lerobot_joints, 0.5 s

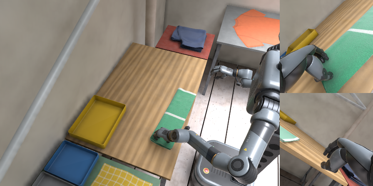R joints -57 11 -3 123 -31 13 40, 343 -319 78, 64 1 -77, 77 2 64, 23, tips 17 27 124, 25 67 124, 6 67 125, -14 67 121. L joints 5 75 -45 113 31 -28 45, 493 309 22, 1 -6 -100, -96 26 -2, 44, tips 17 -17 124, 26 -77 124, 6 -77 124, -15 -77 121. Torso joints 711. Base. Camera 326 991 1234, 29 -59 -75, -90 -43 0
{"right_j1.pos": -56.6, "right_j2.pos": 11.1, "right_j3.pos": -3.4, "right_j4.pos": 122.7, "right_j5.pos": -30.7, "right_j6.pos": 12.6, "right_j7.pos": 39.5, "right_grip.pos": 24, "right_thumb_x.pos": 17.1, "right_thumb_y.pos": 27.3, "right_thumb_z.pos": 123.5, "right_index_x.pos": 25.3, "right_index_y.pos": 66.6, "right_index_z.pos": 124.5, "right_middle_x.pos": 5.6, "right_middle_y.pos": 66.8, "right_middle_z.pos": 124.5, "right_ring_x.pos": -14.4, "right_ring_y.pos": 66.8, "right_ring_z.pos": 121.1, "left_j1.pos": 5.0, "left_j2.pos": 75.3, "left_j3.pos": -44.6, "left_j4.pos": 112.8, "left_j5.pos": 31.0, "left_j6.pos": -27.6, "left_j7.pos": 44.9, "left_grip.pos": 45, "left_thumb_x.pos": 16.6, "left_thumb_y.pos": -17.0, "left_thumb_z.pos": 123.6, "left_index_x.pos": 26.3, "left_index_y.pos": -76.9, "left_index_z.pos": 124.5, "left_middle_x.pos": 5.6, "left_middle_y.pos": -77.1, "left_middle_z.pos": 124.4, "left_ring_x.pos": -15.3, "left_ring_y.pos": -77.2, "left_ring_z.pos": 121.1, "t1.pos": 710.9, "forward.pos": 0.0, "left.pos": 0.0, "turn_left.pos": 0.0}

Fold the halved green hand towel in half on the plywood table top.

{"right_j1.pos": -56.6, "right_j2.pos": 11.1, "right_j3.pos": -3.4, "right_j4.pos": 122.8, "right_j5.pos": -30.7, "right_j6.pos": 12.5, "right_j7.pos": 39.5, "right_grip.pos": 24, "right_thumb_x.pos": 17.0, "right_thumb_y.pos": 27.2, "right_thumb_z.pos": 123.5, "right_index_x.pos": 25.1, "right_index_y.pos": 66.6, "right_index_z.pos": 124.5, "right_middle_x.pos": 5.6, "right_middle_y.pos": 66.7, "right_middle_z.pos": 124.5, "right_ring_x.pos": -14.8, "right_ring_y.pos": 66.8, "right_ring_z.pos": 121.1, "left_j1.pos": -2.8, "left_j2.pos": 74.5, "left_j3.pos": -40.0, "left_j4.pos": 116.2, "left_j5.pos": 23.0, "left_j6.pos": -29.2, "left_j7.pos": 50.7, "left_grip.pos": 48, "left_thumb_x.pos": 16.6, "left_thumb_y.pos": -14.8, "left_thumb_z.pos": 123.6, "left_index_x.pos": 26.4, "left_index_y.pos": -76.9, "left_index_z.pos": 124.5, "left_middle_x.pos": 5.6, "left_middle_y.pos": -77.9, "left_middle_z.pos": 124.7, "left_ring_x.pos": -15.4, "left_ring_y.pos": -77.4, "left_ring_z.pos": 121.0, "t1.pos": 710.7, "forward.pos": 0.0, "left.pos": 0.0, "turn_left.pos": 0.0}
